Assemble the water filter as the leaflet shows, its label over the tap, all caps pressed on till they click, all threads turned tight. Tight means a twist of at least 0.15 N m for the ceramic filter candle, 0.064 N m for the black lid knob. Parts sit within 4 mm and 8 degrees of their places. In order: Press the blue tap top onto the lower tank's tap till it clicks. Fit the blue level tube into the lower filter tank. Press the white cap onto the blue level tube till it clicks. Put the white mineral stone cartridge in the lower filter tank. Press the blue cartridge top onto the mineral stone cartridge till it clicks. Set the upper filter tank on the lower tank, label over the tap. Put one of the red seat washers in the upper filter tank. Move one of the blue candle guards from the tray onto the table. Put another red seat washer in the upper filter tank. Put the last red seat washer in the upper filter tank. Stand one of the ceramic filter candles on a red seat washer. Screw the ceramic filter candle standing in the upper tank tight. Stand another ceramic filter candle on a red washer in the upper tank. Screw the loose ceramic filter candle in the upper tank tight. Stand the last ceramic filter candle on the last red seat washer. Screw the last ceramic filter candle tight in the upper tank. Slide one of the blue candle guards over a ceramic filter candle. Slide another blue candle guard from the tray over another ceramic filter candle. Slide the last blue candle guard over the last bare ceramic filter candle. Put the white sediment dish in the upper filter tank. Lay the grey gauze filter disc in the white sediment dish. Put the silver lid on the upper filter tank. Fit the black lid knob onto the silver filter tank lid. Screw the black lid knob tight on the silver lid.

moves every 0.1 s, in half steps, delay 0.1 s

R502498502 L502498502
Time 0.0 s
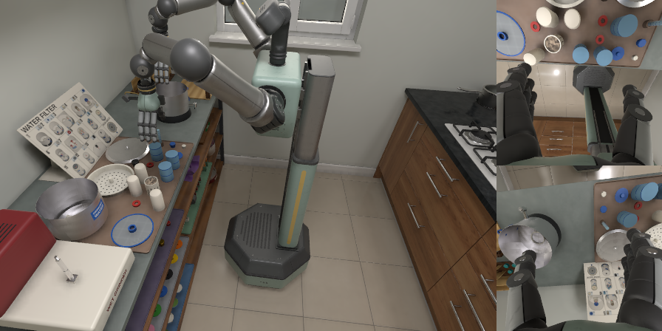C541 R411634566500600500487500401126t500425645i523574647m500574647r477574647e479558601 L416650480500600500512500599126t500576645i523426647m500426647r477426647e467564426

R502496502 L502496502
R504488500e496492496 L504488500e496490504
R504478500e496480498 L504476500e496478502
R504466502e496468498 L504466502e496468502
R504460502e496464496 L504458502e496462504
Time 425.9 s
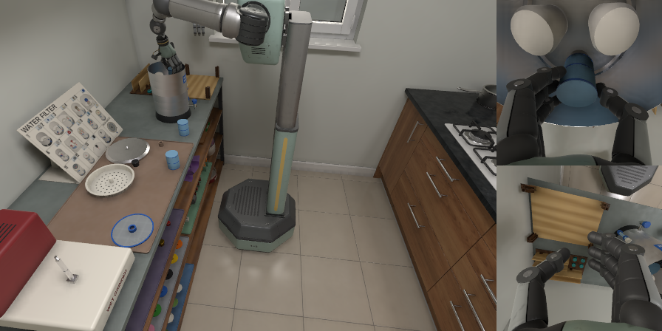C541 R431625694500600500517500401025t500477645i523521647m500521646r477520646e497542722 L401658631514598514420502560049t500531645i523473646m500465647r477472646e424560557

L503508497
hold
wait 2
L501500496t500489497i500502500m500511498r500504499
L501498496t500496500i500501500m500504500r500501500
Lt500501500i500499500m500499500r500499500
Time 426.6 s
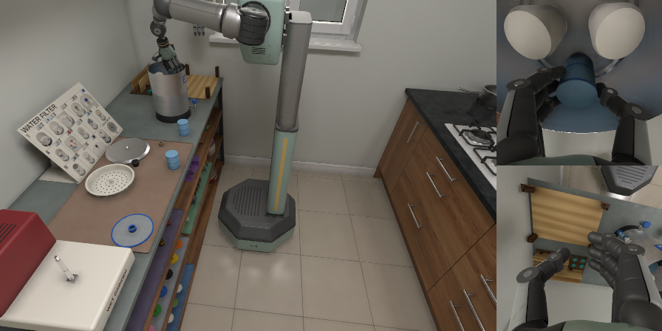C541 R431625694500600500517500401025t500477645i523521647m500521646r477520646e497542722 L400659631514598514420502560050t500531645i523473646m500464647r477472646e424562557

L503498497
Lt500501500i500499500r500499500
Lt500501500i500499500m500499500r500499500
Lt500503500i500496500m500497500r500497500
Lt500506500i500492500m500495500r500493500
Lm500496500
Lt500504500i500494501m500499500
L503484497m500501500
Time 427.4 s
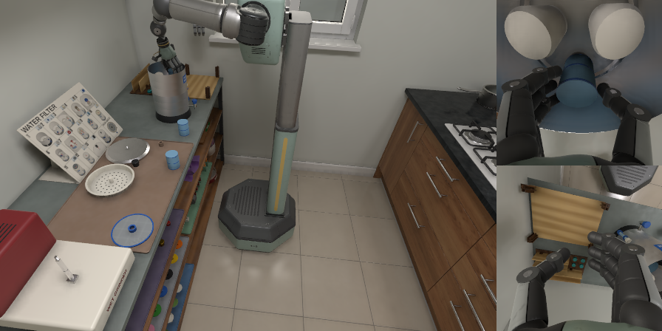C541 R431625694500600500517500401025t500477645i523521647m500521646r477520646e497542722 L401659631513598514420502560061t500537645i523466646m500459647r477465646e424562557

L503462497m500502500
L503440489500502500500m500503500
L507422475500504500500t500501500i500499500r500499501
L510432445500510500500t500504500i500496500m500498500r500495501
L515462408501520498500i500495500
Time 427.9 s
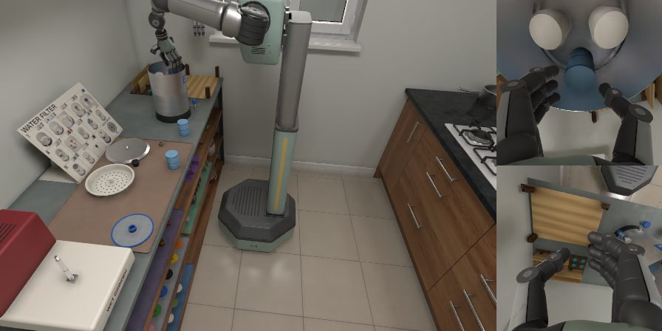C541 R431625694500600500517500401025t500477645i523521647m500521646r477520646e497542722 L401647629513598514421502561060t500539645i523463647m500461647r477463646e424554553

L516486386501526498500t500504500i500496500
L517494375501526498500
L521498375501526498500e499478399
L520500377500528500500e507476402
L522498379500526500500e513480408
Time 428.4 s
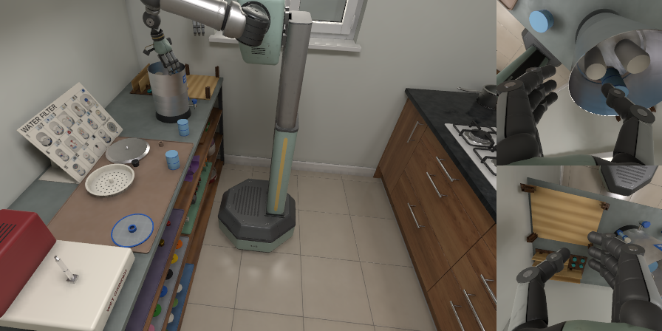C541 R431625693500600500517500401025t500477645i523521647m500521646r477520646e497542722 L405642599516598512436501577067t500543645i523459647m500459647r477459647e421546525

L520498377501526498500
L518498378501526498500
L519500374500528500500
L519498374500528500500
L518498376499526498500e540484422
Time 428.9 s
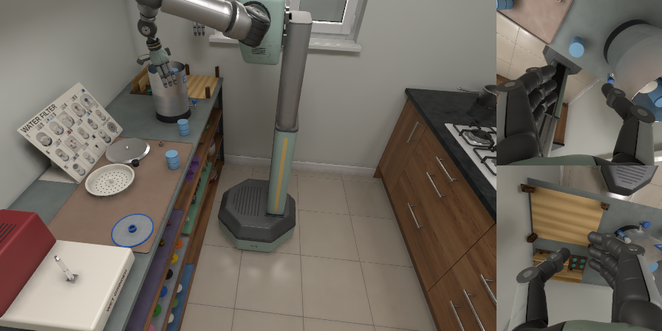C541 R431625694500600500517500401025t500477645i523521647m500521646r477520646e497542722 L410642566518598508458500591067t500543645i523459647m500459647r477459647e428541497

L520498379499526498500
L519498380500526500500
L520500379500526500500
L520500379500526500500
L518508384498526499500e546504445
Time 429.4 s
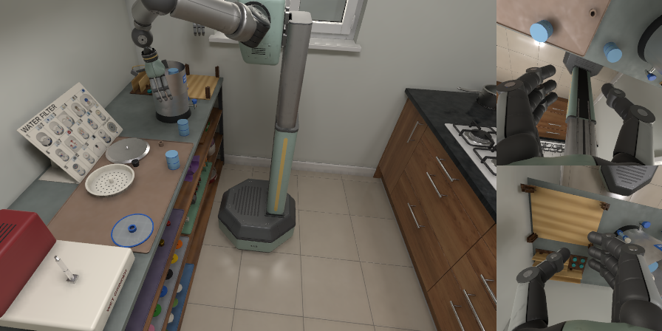C541 R431625694500600500517500401025t500477645i523521647m500521646r477520646e497542722 L414642532520598504482500598067t500543645i523459647m500459647r477459647e441540474

L516520398498524499500e535510458
L513536414500520500500e527532460
L512552433500514500500e516546467
L508572452498510499500e500556479
L505590470498506499500e486564492
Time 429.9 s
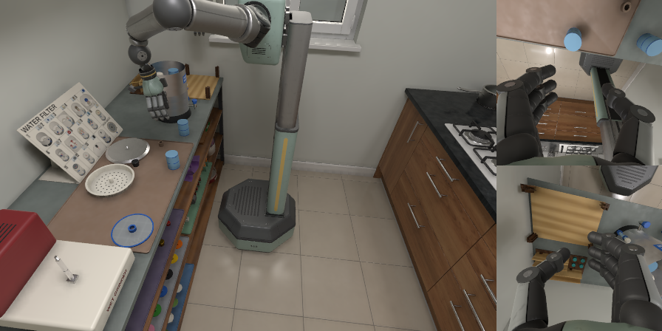C541 R431625693500600500517500401025t500477645i523521647m500521646r477520646e497542722 L418650506520598500502499600067t500543645i523459647m500459647r477459647e452546460

L503606484e477574501
L501612496499502502500e475580507
L502610499e479580508
L504598499e482568511
L502570501e486550511
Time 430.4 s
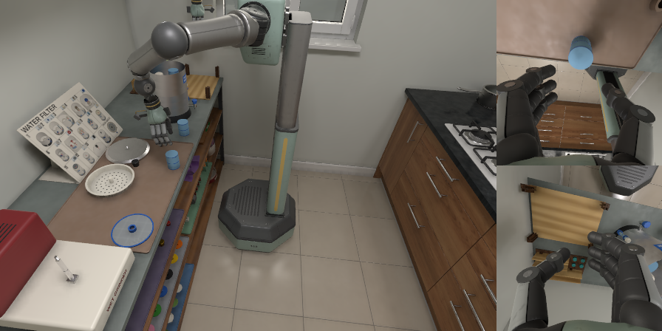C541 R431625694500600500517500401025t500477645i523521647m500521646r477520646e497542722 L418679501521598499506500600067t500543645i523459647m500459647r477459647e447567460

L502544501e496538505
L504522501
hold
L502500501
hold
